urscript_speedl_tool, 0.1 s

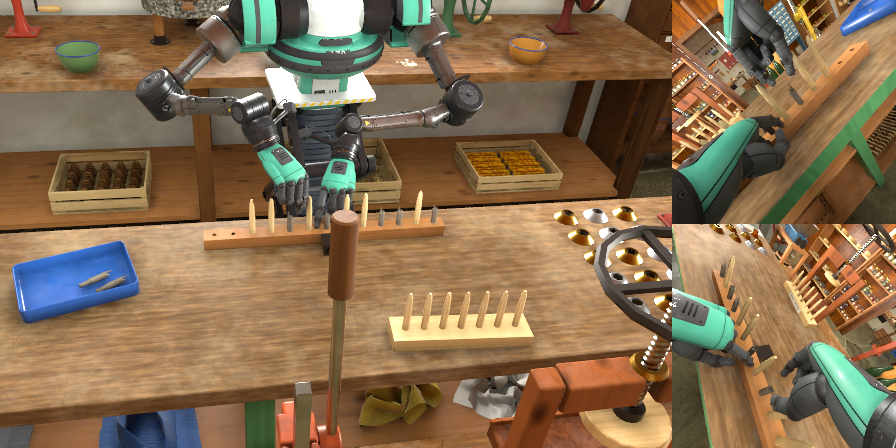R -53 810 1174, 0 100 0, 77 0 -64, 17, tips 15 24 125, 15 70 126, 7 43 74, -10 40 66, -21 39 59. L 31 899 1254, -5 97 -24, 15 25 96, 0, tips 32 -78 94, 30 -116 118, 5 -40 64, -10 -38 59, -22 -37 55. Base. Camera 913, 3 59 81, 100 -6 0

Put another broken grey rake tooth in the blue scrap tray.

speedl(in_tool([0.000, 0.000, 0.000, 0.00, 0.00, 0.00]), a=5) # right
rq_move(210) # right
set_thumb([0.000, 0.000, 0.000]) # right
set_index([0.000, 0.000, 0.000]) # right
set_middle([0.000, 0.000, 0.000]) # right
set_ring([0.000, 0.000, 0.000]) # right
set_little([0.000, 0.000, 0.000]) # right
speedl(in_tool([0.000, 0.000, 0.000, 0.00, 0.00, 0.00]), a=5) # left
rq_move(255) # left
set_thumb([0.000, 0.000, 0.000]) # left
set_index([0.000, 0.000, 0.000]) # left
set_middle([0.000, 0.000, 0.000]) # left
set_ring([0.000, 0.000, 0.000]) # left
set_little([0.000, 0.000, 0.000]) # left
set_base([0.000, 0.000, 0.00])
